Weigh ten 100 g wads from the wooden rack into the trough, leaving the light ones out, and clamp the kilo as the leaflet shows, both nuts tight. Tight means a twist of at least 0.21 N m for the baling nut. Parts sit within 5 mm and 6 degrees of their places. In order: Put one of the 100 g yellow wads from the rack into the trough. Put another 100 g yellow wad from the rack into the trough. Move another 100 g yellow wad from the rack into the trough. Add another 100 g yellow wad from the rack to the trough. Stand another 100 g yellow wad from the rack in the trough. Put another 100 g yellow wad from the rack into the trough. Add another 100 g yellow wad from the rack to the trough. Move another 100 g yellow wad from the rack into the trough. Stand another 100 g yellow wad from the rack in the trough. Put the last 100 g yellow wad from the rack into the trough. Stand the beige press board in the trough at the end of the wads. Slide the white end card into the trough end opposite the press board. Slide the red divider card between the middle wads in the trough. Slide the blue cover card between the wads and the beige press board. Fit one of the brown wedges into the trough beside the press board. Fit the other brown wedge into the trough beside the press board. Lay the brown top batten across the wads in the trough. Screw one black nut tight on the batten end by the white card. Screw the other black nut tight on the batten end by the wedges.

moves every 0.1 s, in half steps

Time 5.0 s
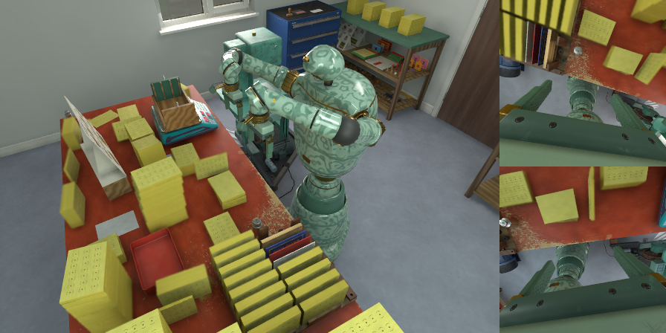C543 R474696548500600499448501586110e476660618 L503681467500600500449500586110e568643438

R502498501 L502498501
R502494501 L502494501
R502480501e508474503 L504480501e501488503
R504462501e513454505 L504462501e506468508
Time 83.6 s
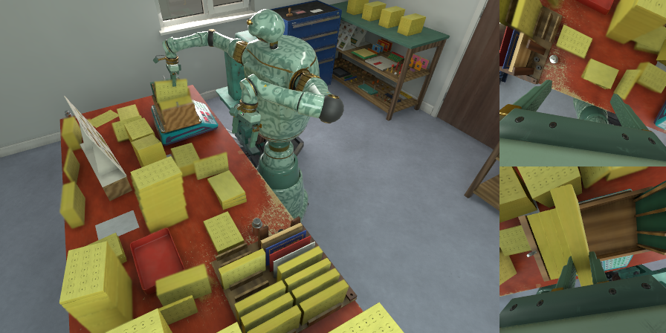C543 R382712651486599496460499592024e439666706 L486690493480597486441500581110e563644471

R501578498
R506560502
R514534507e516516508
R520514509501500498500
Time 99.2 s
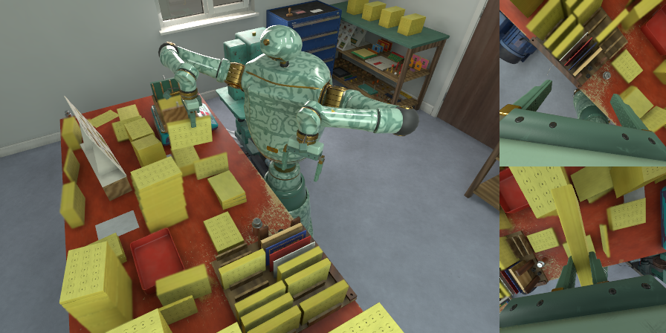C543 R433685514493600497462500592024e406635586 L536690440488597479414500552110e612644450

B475460448
B476462450
B477463452
B478465455
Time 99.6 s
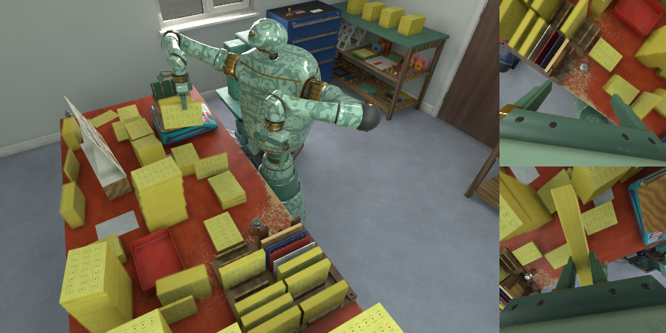C543 R417685553493600498478500598024e403635624 L507691463484597482425500566110e586644458

B480468458
B482470461
B484473465
B485476469
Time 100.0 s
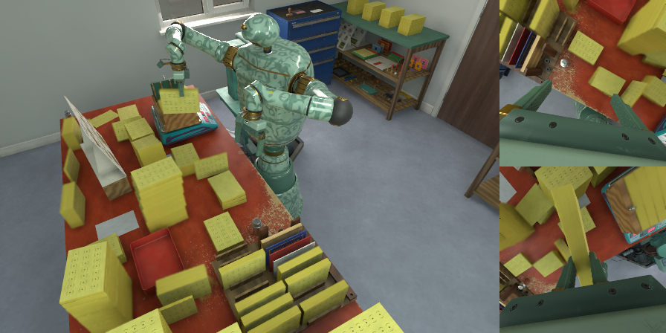C543 R411685578493600499489500599024e405635653 L490690479482597484432500573110e567644467

B487479473
B489482477
B491485481
B494488485
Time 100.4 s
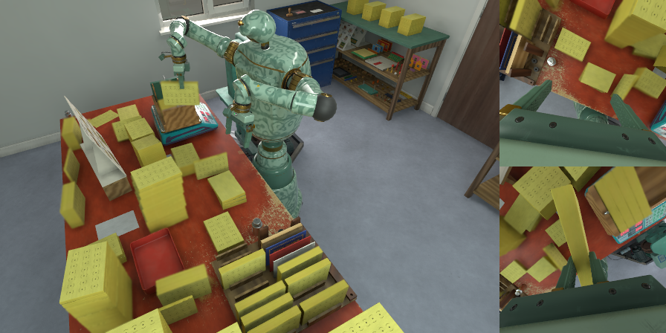C543 R409685599493600500497500600024e408635671 L479690493481597485439500579110e556644473

B496492490
B498496495
hold
hold
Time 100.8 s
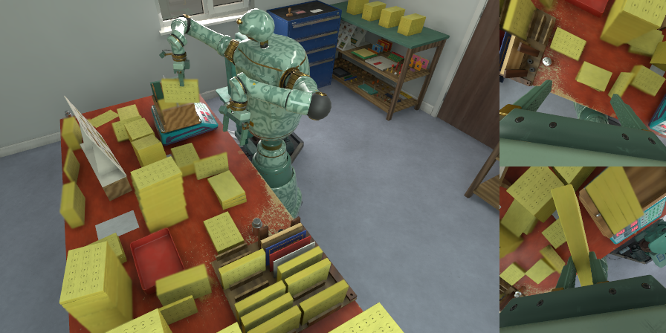C543 R408685604493600500499500600024e409635676 L476690497481597486440500580110e553644475

hold
hold
R482506534499486502500
R463512563500470506500
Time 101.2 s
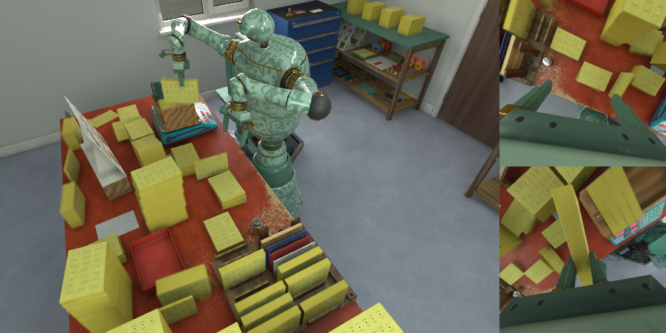C543 R406685606492600500495500600024e409637678 L477691496481597486440500580110e553644475

R457514576500464506500
R457514576500464506500
R456516574500464506500
R459514568500466506500
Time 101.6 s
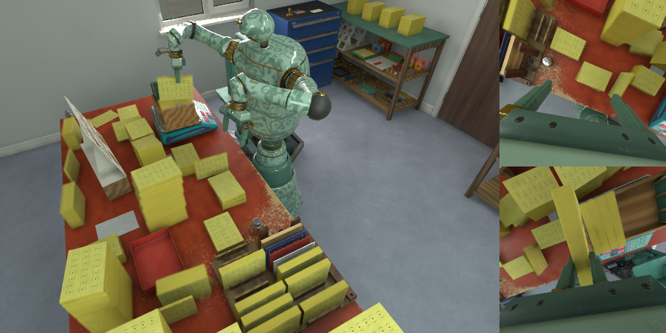C543 R397689622488599496469500595024e414650694 L476691496481597486440500580110e553644475

R476508545501478504500
R492502518
hold
hold
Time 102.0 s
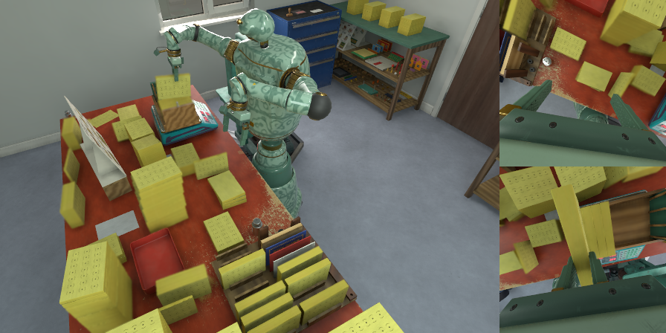C543 R393690628486599495460499592024e417654699 L477691496481597486440500580110e553644475

R482504540
R462510584
R454512603
R455512601
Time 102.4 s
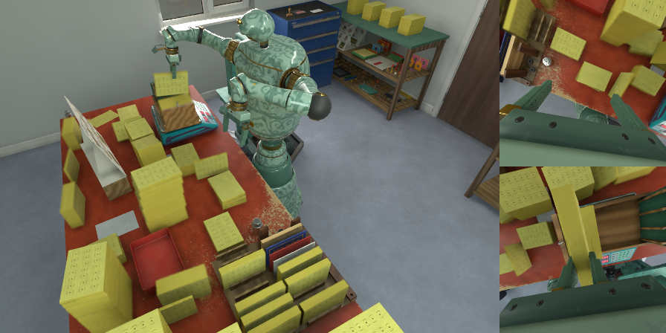C543 R388691639486599495460499592024e424662706 L476691496481597486440500580110e553644475

R459520587
R467534571
R481558544e526532515
R492580518e520536509
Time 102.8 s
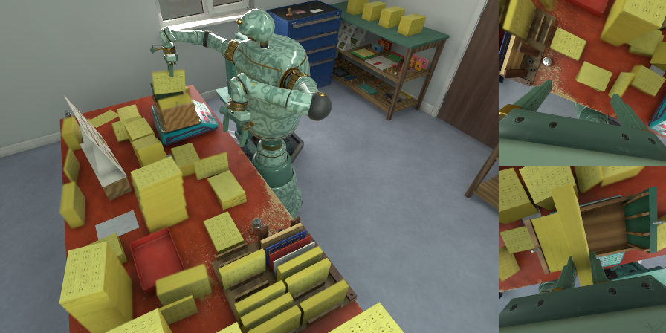C543 R380700657487599495460500592024e432670712 L477691496481597486440500580110e553644475

R497588503
R499588497
R500578500
R504560501
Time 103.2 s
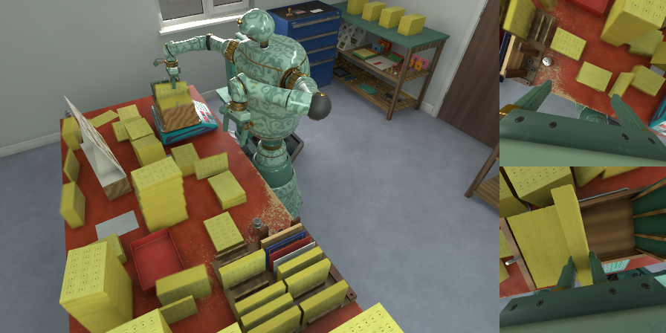C543 R379719658487599496460499592024e435674713 L477691496481597486440500580110e553644475

R513534505
R521514507500500500500
R508506503505500491500
R489510496509500480500
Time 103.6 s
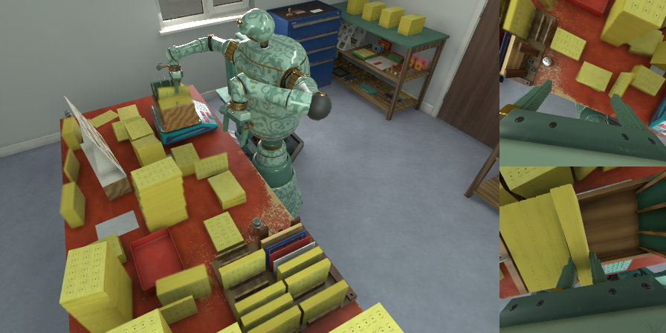C543 R382724659489599497460499592024e436675714 L477690497481597486440500580110e553644475

R483518494510500478500
R489522496506500483500
R493524495493500485500
R498526495482500485500
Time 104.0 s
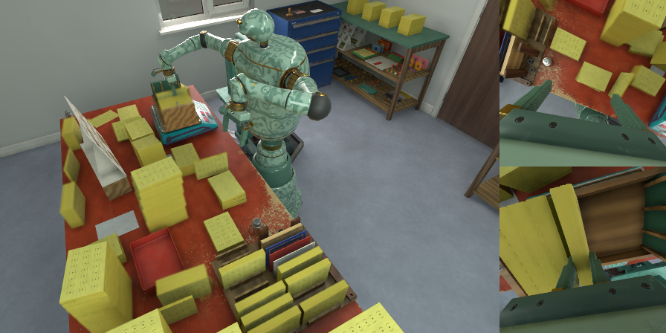C543 R379728657502600501460500592024e428669709 L476691496481597486440500580110e553644475

R499526497484500492500
R501520498
R501510498
R501502498500500500509
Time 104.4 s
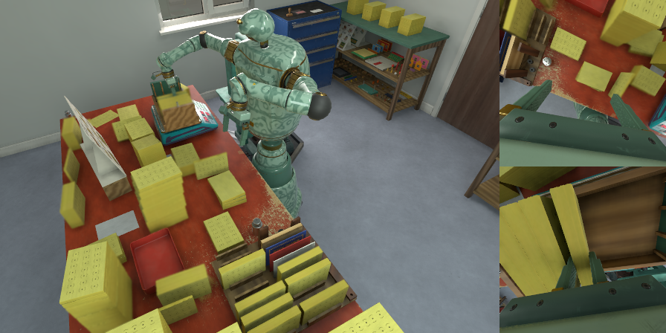C543 R378733657507599491460511591024e428669709 L476691496481597486440500580110e553644475

hold
hold
hold
R502494501
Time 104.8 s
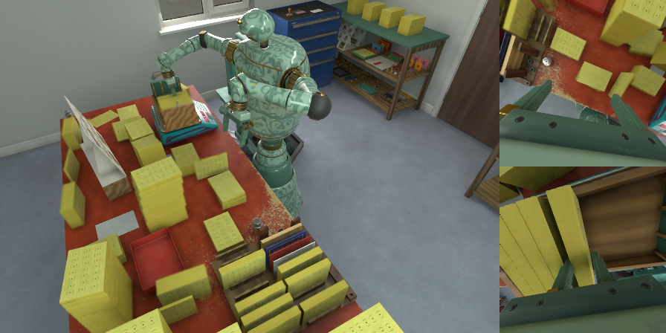C543 R378733657507599492460511591033e428669709 L476690496481597486440500580110e553644475

R501468503
R500440500502500501500
R509426480508500507500
R521424452514502513500
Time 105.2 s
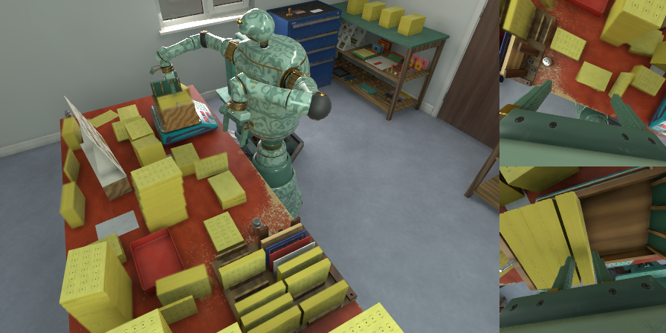C543 R379723655505600494460508591033e428668709 L476690497481597486440500580110e553644475

R530440432512508515500
R538460420506514513500
R546478414502518513500
R550490411497520514500
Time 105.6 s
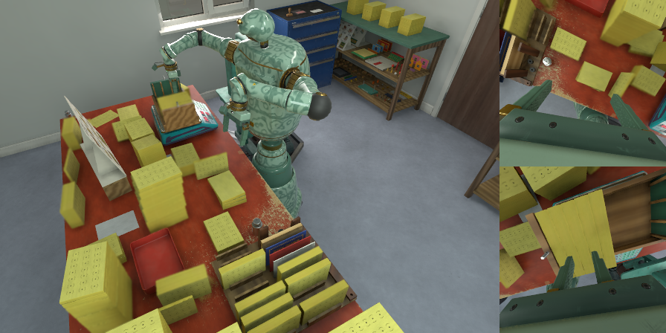C543 R387713639494600500469498595033e422662704 L477691496481597486440500580110e553644475

R550494409495522513500
R550494409496522511500
R550494409496522511500
R550494409494522513500
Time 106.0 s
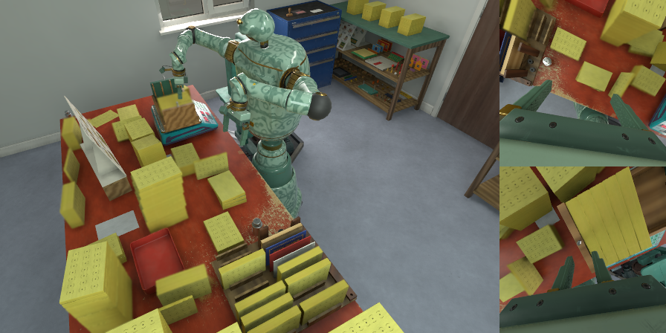C543 R397712619484599500485497599033e412654691 L477691496481597486440500580110e553644475

R552494410494522513500
R548494415495520513500
R531496447497512508500
R511498481
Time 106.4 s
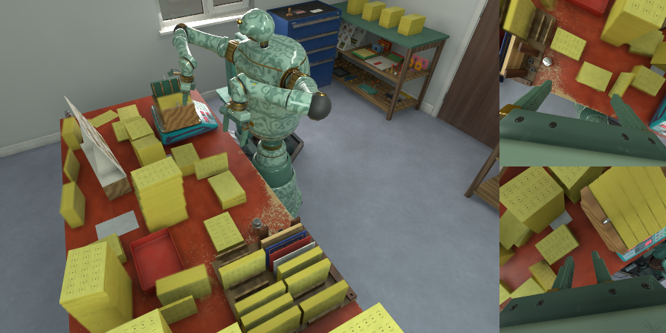C543 R406711603475597501499499600033e404645672 L477691496481597486440500580110e553644475

hold
hold
hold
hold
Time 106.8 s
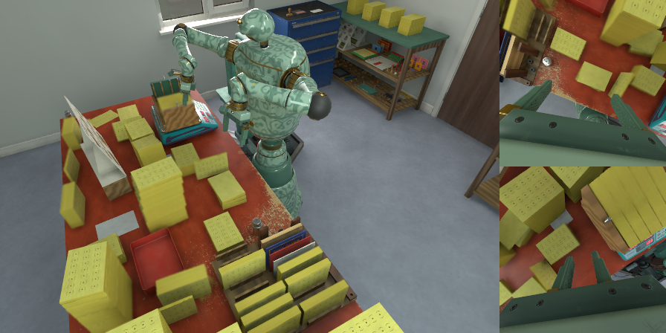C543 R406711603475597500499499600033e404645672 L476690496481597486440500580110e553644475

B501501502
B502506508
B505512518
B507519527
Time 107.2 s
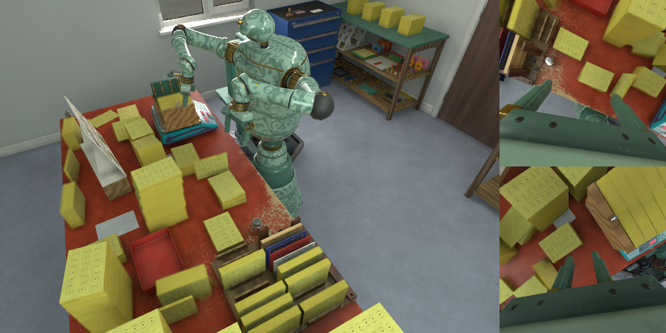C543 R406711600476597499497500600033e403645666 L479690495481597485439500579110e557644473

B510526537
B512532545
B513537553
B515542560
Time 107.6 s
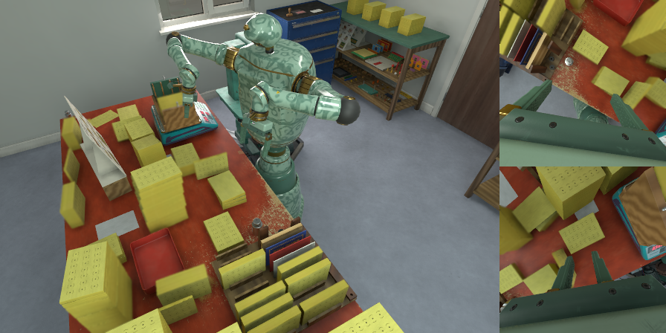C543 R412711573476597497485500599033e400645637 L496691477483597483430500571110e579644466

B516547566
B517551572
B518554576
B519556579
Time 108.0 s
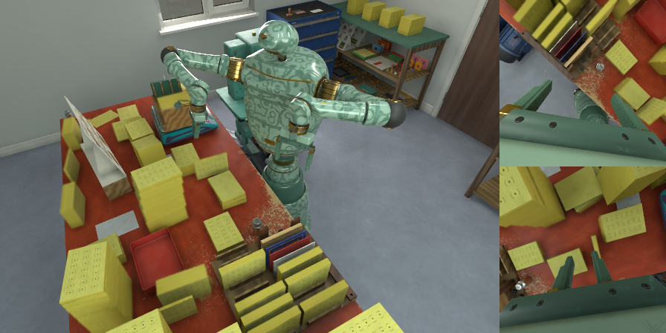C543 R432711525477597491462499593033e405645589 L536691451487597480415500553110e616644459

B519557581
B519558581
B519558581
B519556579
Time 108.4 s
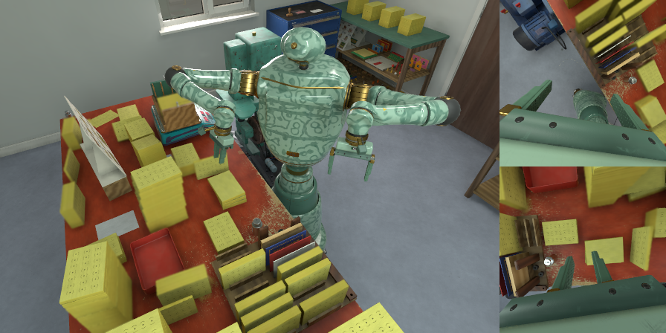C543 R459711486480597487444499583033e422645536 L577691436492597477406500534110e658644462

B518554576
R499500504 B518552573
B517548568
B515543561
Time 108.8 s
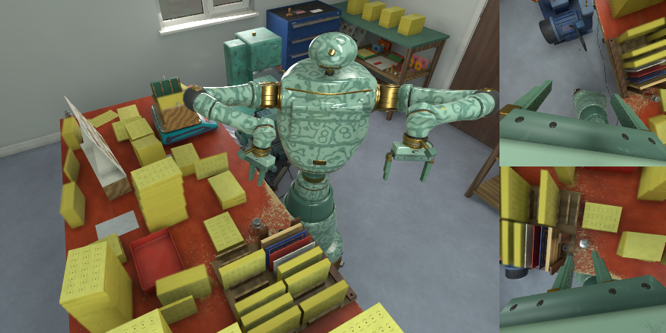C543 R502711449483597482425499566033e448645494 L628691430497597476400500509110e695644473

B513538554
B512533547
B510527538
B508520529
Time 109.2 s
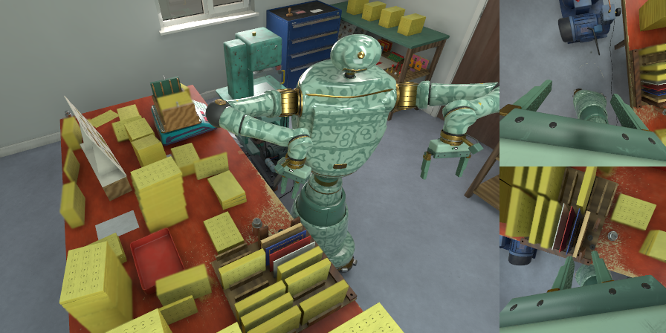C543 R527711434486597480417499555033e470645470 L654691432501597476400500496110e717644485

B505514520
B503507510
hold
hold
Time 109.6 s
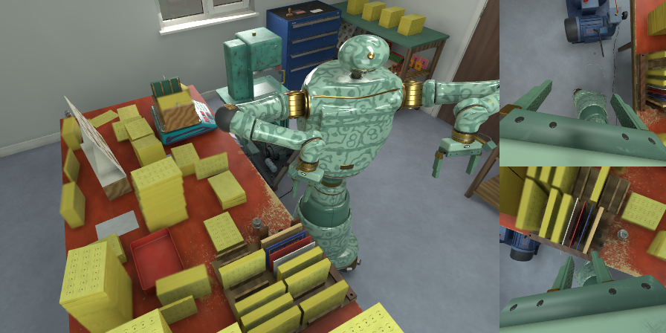C543 R537711430487597479414499551033e476645464 L664691434502597476400500491110e722644488

hold
hold
R501504496500502500505
R502526475504512495500
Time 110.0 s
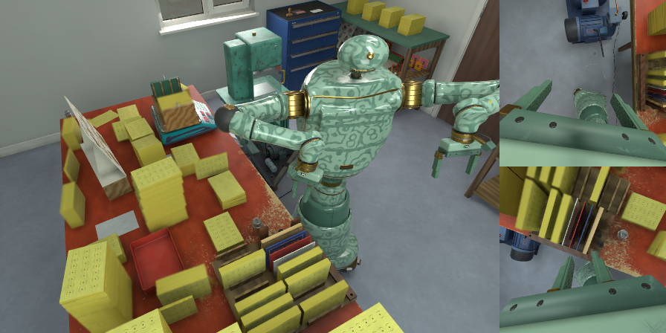C543 R537711429487597479414499552038e476645464 L664691434502597476400500491110e722644488

R502552450507524492500
R504564438508530490500
R505566436508532490500
R504564438508530490500
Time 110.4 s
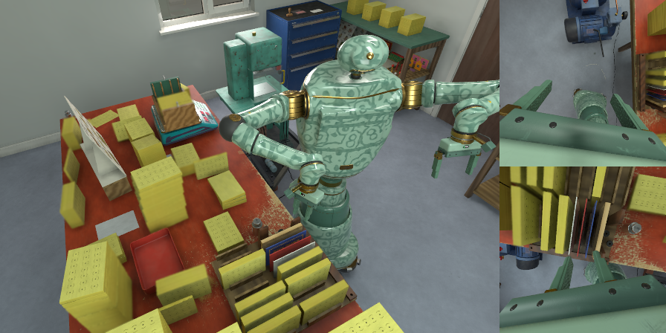C543 R537724417490599488427501568038e481651457 L664691434502597476400500491110e722644488

R504564438506530489500
R505564436506530489500
R505564436506532489500
R505564436506532489500
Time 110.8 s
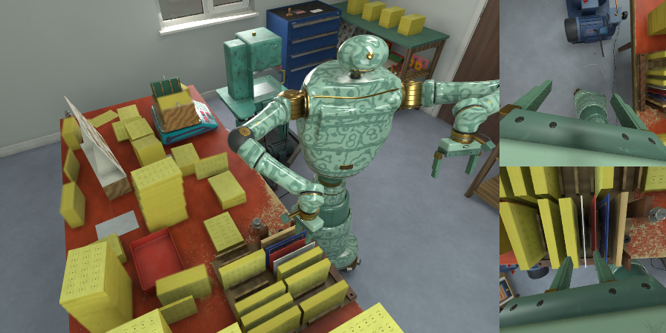C543 R538738404495600496445501583038e488659450 L664691434502597476400500491110e722644488

R506560441506528489500
R505536461502518494500
R503512486499506497500
R500498500498500499500
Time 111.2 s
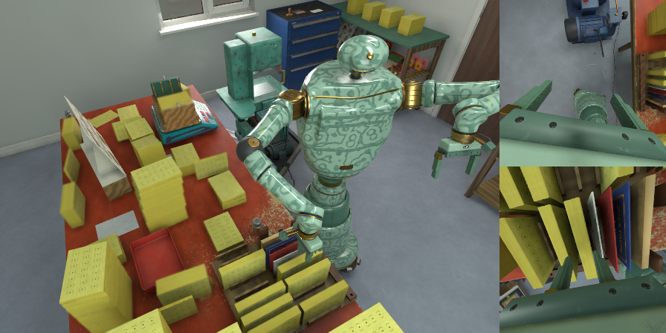C543 R539747395499600500457500590038e494665446 L664691434502597476400500491110e722644488

R499498502
R500504500
R501538504
R503568510
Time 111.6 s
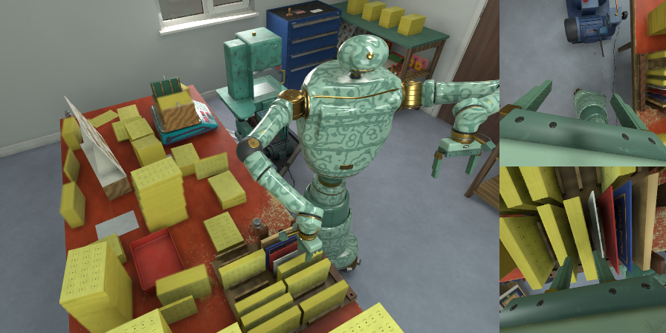C543 R539750396500600499457500590038e494667445 L664691434502597476400500491110e722644488

R501570509
R501550504
R499526502
hold
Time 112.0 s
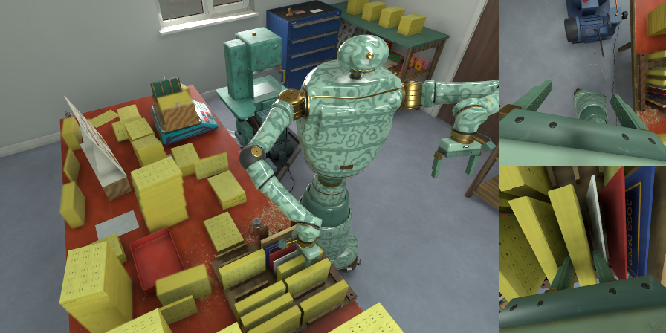C543 R539762397500600500456500590038e496673445 L664691434502597476400500491110e722644488

hold
R500498500500500500484
hold
hold
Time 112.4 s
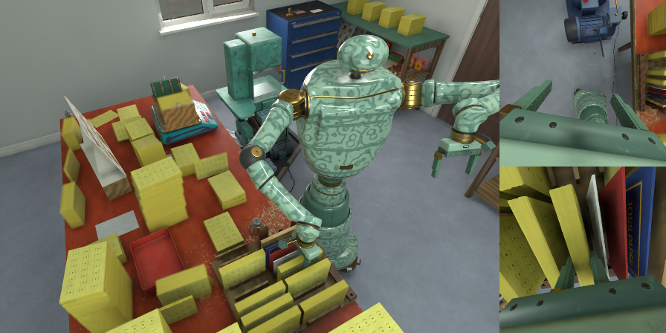C543 R539762397500600500456500590026e496673445 L664691434502597476400500491110e722644488

hold
hold
hold
R499494502500500500497
R500472500
